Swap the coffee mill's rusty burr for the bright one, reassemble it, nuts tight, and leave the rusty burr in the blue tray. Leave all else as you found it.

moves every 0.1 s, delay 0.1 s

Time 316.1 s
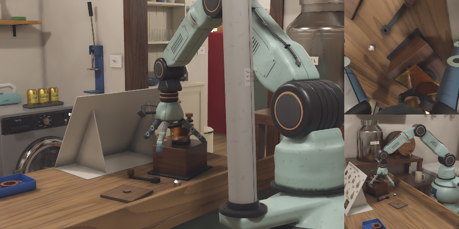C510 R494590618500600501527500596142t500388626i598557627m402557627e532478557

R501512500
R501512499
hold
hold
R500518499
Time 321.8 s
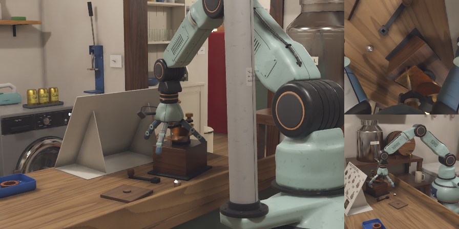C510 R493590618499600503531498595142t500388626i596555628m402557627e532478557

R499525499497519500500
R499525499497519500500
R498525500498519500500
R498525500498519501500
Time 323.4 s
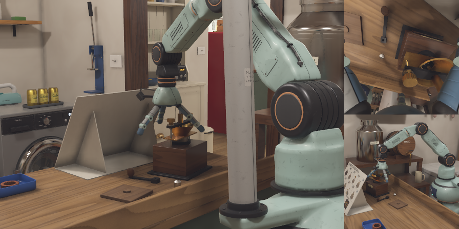C510 R492575619500600501572500569142t500388626i596555628m402557627e534473553

R500469500
R500480500
R500491500
hold
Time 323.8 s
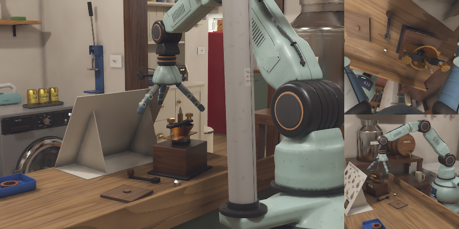C510 R492561619499600501572500569142t500388626i596555628m402557627e536469549

hold
hold
Rt500509508i490494510m507496507
Rt500523517i483491513m516491514
Rt500520515i482490514m516491514
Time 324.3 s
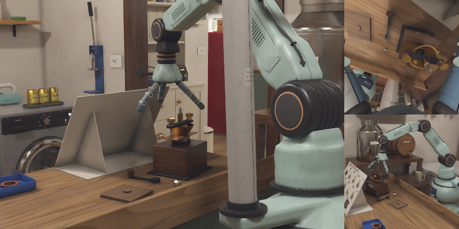C510 R492560619500600500572500569142t500391628i595555630m404556628e537469549

Rt500520512i481489511m518489512
Rt500526512i481489510m519489511
Rt500521509i480488508m520488510
Rt500514505i480488506m520488507
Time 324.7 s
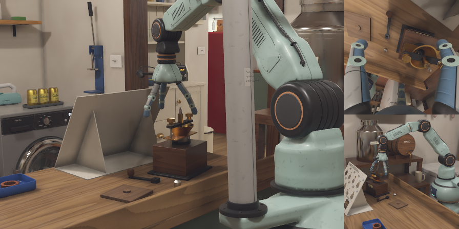C510 R492560619500600500572500569142t500420648i571541646m426543645e536469549

Ri480488504m518490505
Rt500504500i484491501m513493502
Rt500505500i488493500m510494501
Rt500507500i491495499m508495500
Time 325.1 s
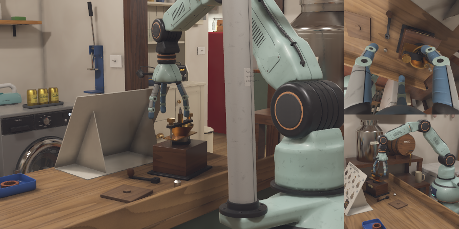C510 R492560619500600500572500569104t500435653i547527652m448530653e536469549

Rt500509500i492495498m507496499
R500500498t500495496i513508496m486508495
R497501492500499499500t500500494i508505496m488507494
R492502485500497499500t500505495i496498497m492504495
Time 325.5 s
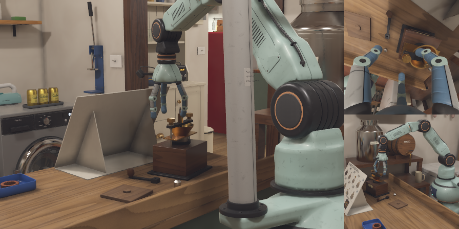C510 R492560618500600500572500569090t500442652i540523650m453527652e537469549

R487509477500495500500t500512497i496497498m501499497
R486519473500494500500t500512499i491495499m507496499
R488533477500493500500t500509499i489494499m509495499
R492543484499492500500t500508500i489494500m510495500
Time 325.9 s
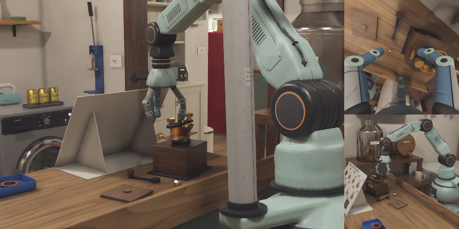C510 R487564609501600501568499574088t500451647i540523647m448530647e535467545

R495548490499493500500t500511500i495497500m510494500
R496548493500493500500t500511500i495497500m510494500
R497544494500494500500t500505500m510494500
R498539494500495501500t500505500m511494500
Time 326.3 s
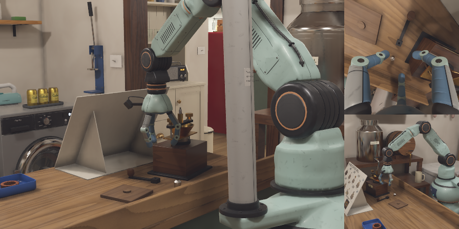C510 R485584604501600500559499581062t500463647i530518647m460523647e529472548

R499529497i496498499m503498500
R499519499t500514496i484491494m514492495
R500509500500500500500t500503499i497498499m505497499
Rt500497501i505503502m502499501
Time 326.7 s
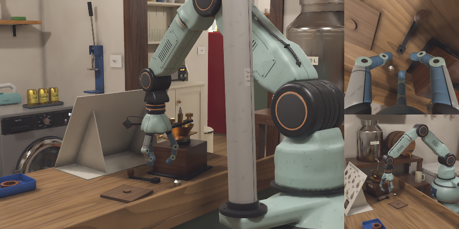C510 R484597602500600500556500583043t500471646i523513645m470517646e526477552

Ri509505503
hold
R500502500
R499508500
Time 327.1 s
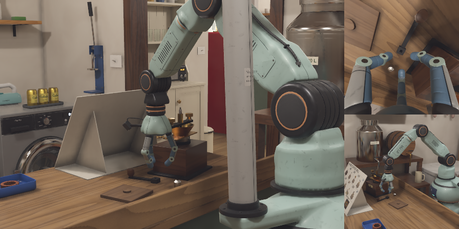C510 R484598602500600500556500583047t500469647i527516647m472516647e526478552

R499516500
R499523501
R499526501
R499523500
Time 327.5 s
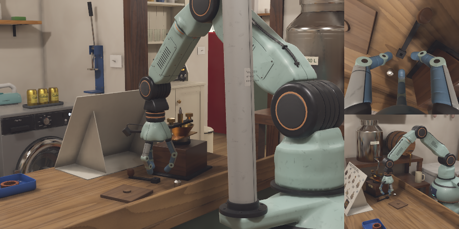C510 R484604603501600500556500583047t500468647i527516647m472516647e524481555

R500516500
R500508500
hold
hold
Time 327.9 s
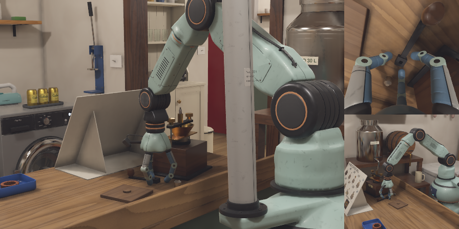C510 R483611603501600500556500583047t500468647i527516647m472516647e522485557

Rt500512500i490494500m511494500
hold
Rt500512500i489494500m511494500
Rt500504499i495497498m505497498
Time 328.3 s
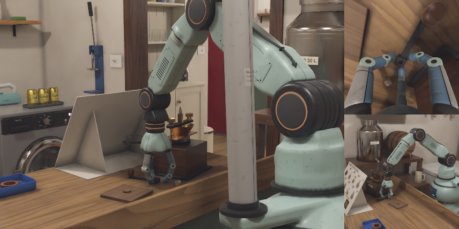C510 R483611603500600500556500583032t500477647i521512647m479512647e522485557

Rt500509496i488493494m512493494
Rt500515492i481488488m518490489
R501500500t500516492i480488488m519490489
R501496500
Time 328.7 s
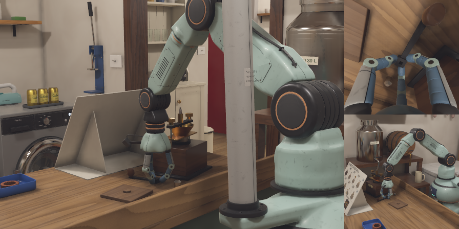C510 R483611603500600500556500583021t500482646i517510646m484508645e522485557

R500493500
R500493500m517491490
R500495500
R500497500
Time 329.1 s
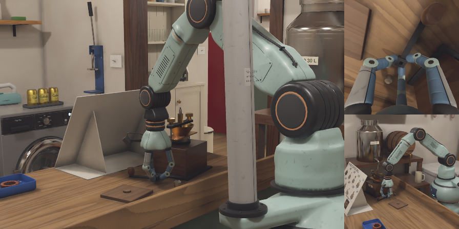C510 R484609603501600500556500583021t500482645i517510646m485508645e522484556

hold
hold
hold
R500492501500500501500
R500483501
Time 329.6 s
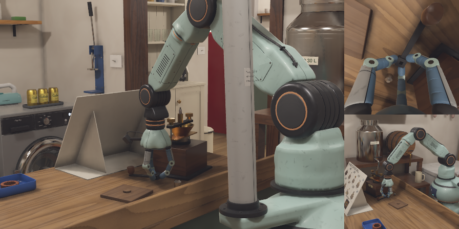C510 R484608603501600500556500583021t500482645i517510646m485508645e523484556

R501473501501500501500
R502465502
R503459503501500501500
R503456503
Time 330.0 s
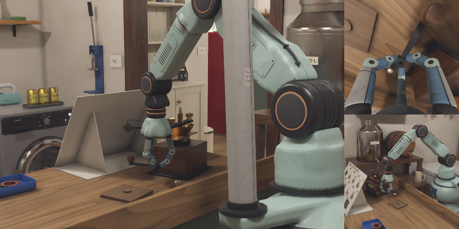C510 R484597603499600501556500583021t500482645i517510646m485508645e526477552

R502453503500500501500
R502454503500500501500
R502453504501500502500
R503454504i480488488m517492491
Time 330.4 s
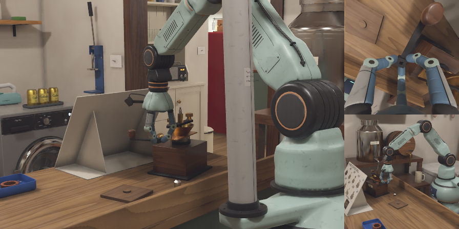C510 R485577605497600502555500583021t500482645i517510646m485508645e532468546

R504454505501500501500
R505456508501500501500
R510461515
R515466524501500502500
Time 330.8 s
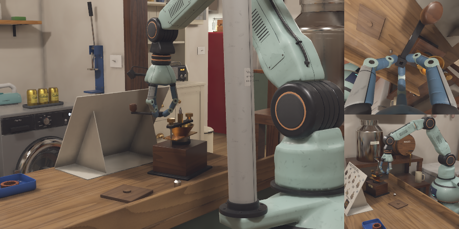C510 R486557607495600504555500583021t500482645i517509646m485509645e538462540

R520478532
R523489537501500501500
R522496537501500501500
R521499535
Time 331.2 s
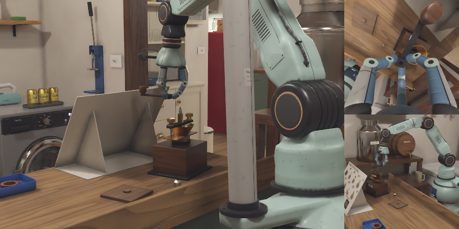C510 R494547620493600505555500583021t500482645i517509646m485509645e542464545

R517502528501500501500
R513504521
R507507511
R503510504
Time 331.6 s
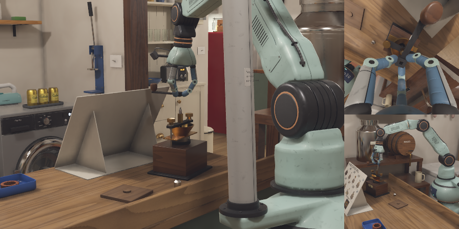C510 R502548633491599505555501583021t500482645i517509646m485509645e543468552

R500507501i479489488m516492492
hold
R500500500
hold
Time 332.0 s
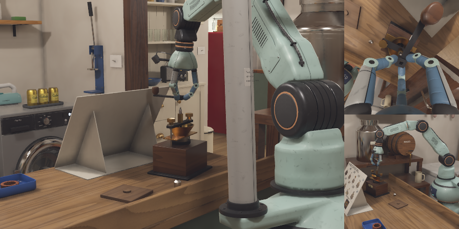C510 R502550634491599506555500583021t500482645i517510646m485509645e543469553

R500501500
R500507500500501500500
R500514500
R500516500500501501500
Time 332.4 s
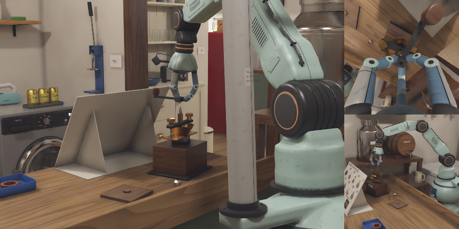C510 R502553634492599506556500583021t500482645i517510646m485509645e543470554

R500514500
R500512500
R500511500
R500510500
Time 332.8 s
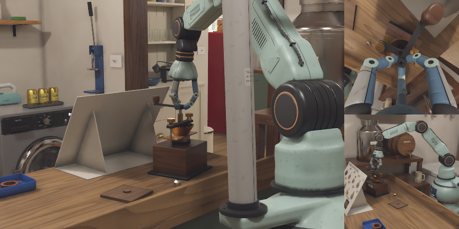C510 R502559634491599506557501582021t500483645i517510646m485509645e543471555

R500511500
hold
hold
hold
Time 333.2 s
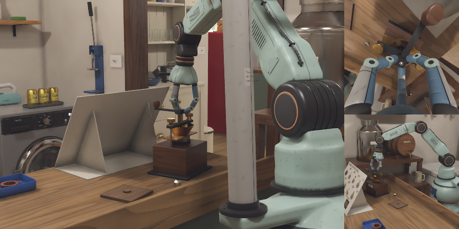C510 R503562634491599506557501582021t500483645i517510646m485509645e542472556

R499500500t500507497i489493495m509496496
Rt500499500i499500500m501500500
Rt500498500i502501500m498501500
Rt500496500i503502500m497502500
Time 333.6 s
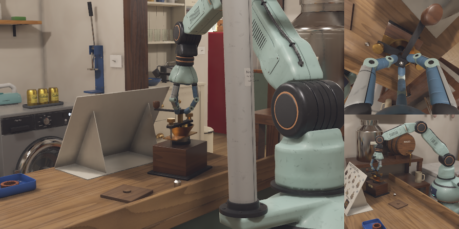C510 R503562634491599506557500582023t500481645i518511647m483510646e542472556

Rt500489500i509504499m491506500
Rt500489501i510505500m489507501
Rt500492501i506503500m492505501
hold
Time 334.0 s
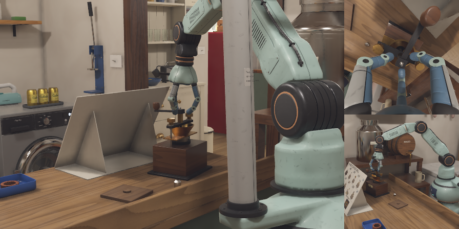C510 R502562634491599506557501582044t500471646i527515646m474515646e542472556

Rm499500500
Rt500499500
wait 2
R500490500t500503499i497498499m504498499
R500480498500497499500t500513496i484491494m516491494
R500481488501485498500t500504499i495497499m506497499
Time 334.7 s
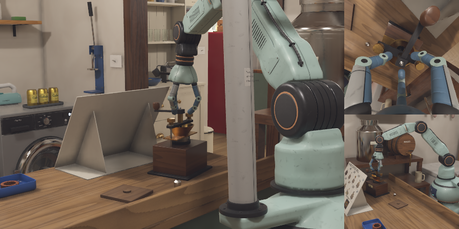C510 R502560634491599506557500582046t500469646i527516646m473516646e542471555

R498488477502471497500t500513496i484490493m517490493
R498494466502459496500t500495502i506503503m494504503
R497498460502450496500t500494503
R497502460502445496500
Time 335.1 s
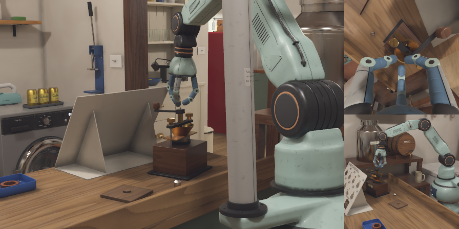C510 R502555625492600505520496598019t500480643i514508642m486508642e544465548

R497507462502444496500
R498513467502445496500
R498519471501444496500i501501501
R498526476501444496500
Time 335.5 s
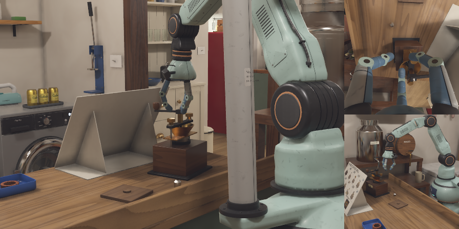C510 R501557609494600504441493581039t500472647i523513646m476514646e545459538

R498531480501444496500
R498536483501444496500
R498540486500444497500
R499541487500444497500
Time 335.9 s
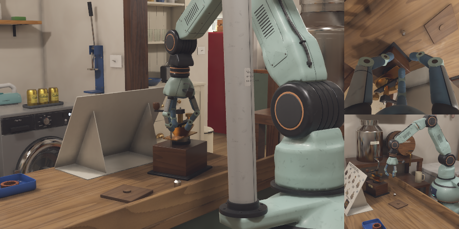C510 R500571599497600503400497509040t500472647i524514647m476514646e543459538

R499541487500445498500
R499539488500447498500
R499536489500454498500
R499529493500470499500
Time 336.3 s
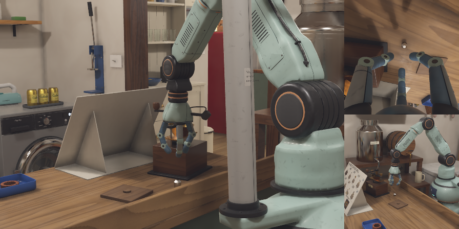C510 R500589594499600501426500433040t500472647i524514647m476514646e537465543

R500521497500487500500
R500511499500496500500
hold
R500500500
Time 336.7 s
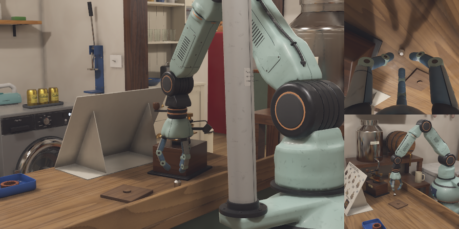C510 R500598592500600500448500415040t500472647i524514647m476514646e534469547

hold
R500501500
R500507500
R500515500
R500521500
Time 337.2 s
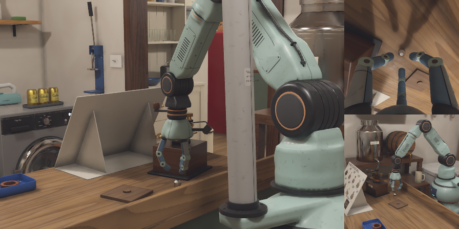C510 R500599592500600500448500415040t500472647i524514647m476514646e533469548

R500524500
R500521500
R500514500
R500507499
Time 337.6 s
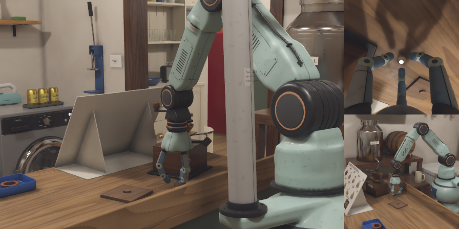C510 R500609592500600500448500415040t500472647i524514647m476514646e530475552

hold
R500501500
hold
Rt500506500i494497500m504497501
Rt500513500i489494500m509494501
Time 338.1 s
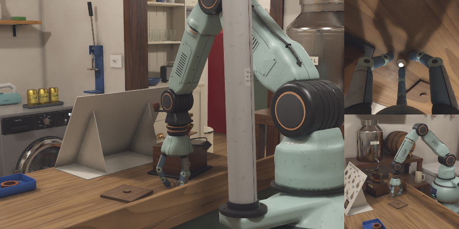C510 R500611592500600500448500415040t500472647i524514647m476514646e529476553

R500500500t500512500i489494500m510494500
Rt500503499i495497498m505497498
Rt500507496i491494495m510494495
Rt500511494i486491492m513492492
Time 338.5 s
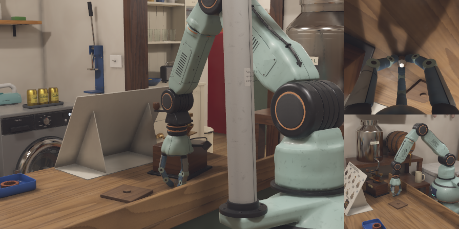C510 R500611592500600500448500415020t500483647i515509647m484509647e529476553

R500499500t500513495i485491493m514492493
R500496500t500510496i488493494m511494495
R500494500t500508497i490494495m509495496
R500493500
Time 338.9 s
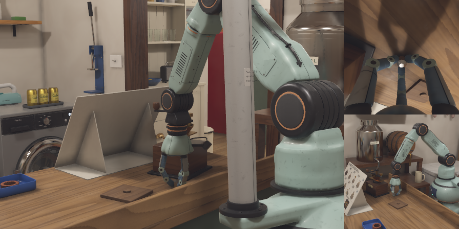C510 R500610592500600500448500415017t500484646i514509646m485508646e530475553

R500494500
R500496500
hold
hold
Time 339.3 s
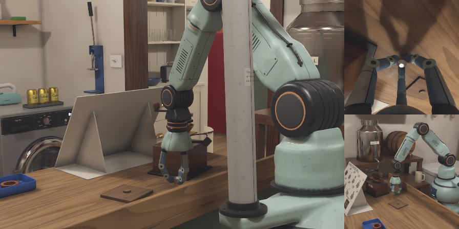C510 R500608592500600500448500415017t500484646i514509646m485508646e530474551

hold
R500492501499499500500
R500483502499498500500
R501473504500495500500
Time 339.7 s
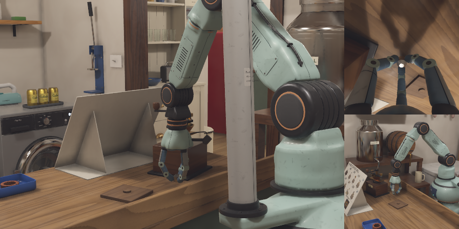C510 R500605592500600500449500414017t500484646i514509646m485508646e531473551

R501465507500492500500
R501459509500490500500
R501456510500489500500
R501454510500489499500t500509496i489492494m511494495
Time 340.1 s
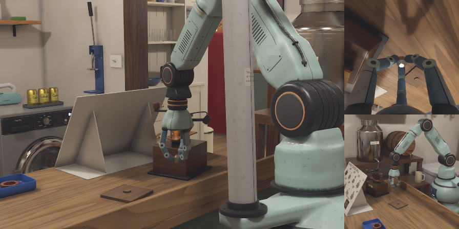C510 R500590595499600500460500408017t500484646i514509646m485508646e536467546

R501454510500489499500i490493494m510494495
R501454510500489500500t500510495i488492493m511494494
R501455510500489500500i487491492m513493493
R501455511500489500500i488492493m511494494
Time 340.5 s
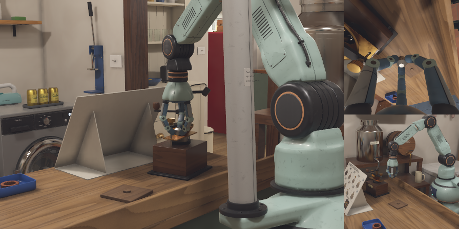C510 R500569599499600500476500403017t500484646i514508646m486508646e541460539

R501456513499489499500t500511495i487491493m512493494
R501460521499488499500i486491492m513492493
R502466529500486500500
R503478537500487500500
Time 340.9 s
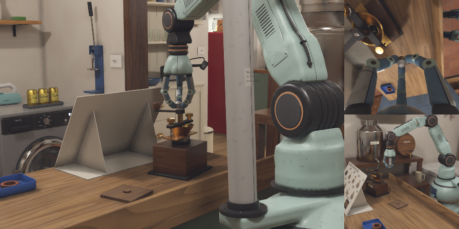C510 R501551607500600500494500400017t500484646i514508646m486508646e544458537

R503488543500488500500
R502496544500489500500
R502500541500490500500
R503502534501492500500
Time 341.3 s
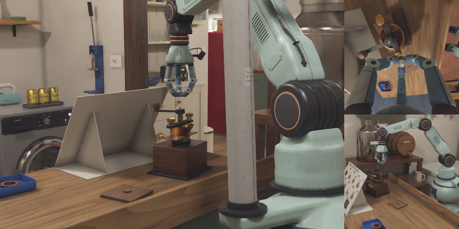C510 R502546625500600499512499401017t500484646i514508646m486508646e542466548

R502504525501494500500t500510495i488492493m511493494
R501508513t500511494i486491492m513492493
R500511505t500508497i490493495m508495496
R500507501
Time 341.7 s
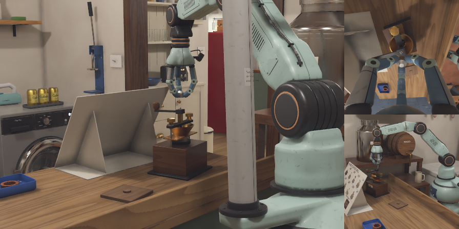C510 R503549634500600499519500402017t500484646i514508646m486508646e540473557

hold
Rt500508496
R500500500500499500500
hold
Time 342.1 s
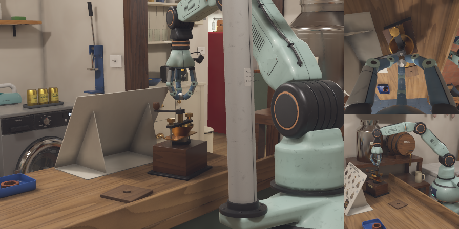C510 R503550634500600500519500402017t500484646i515508646m486508646e540474557

hold
R499506499
R498512499
R498514500
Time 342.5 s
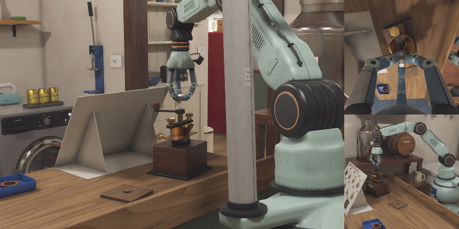C510 R502552634500600500520500402017t500484646i515508646m486508646e540474557

R499512500
R500509500501500499500
R500507500
R500504499500500500500
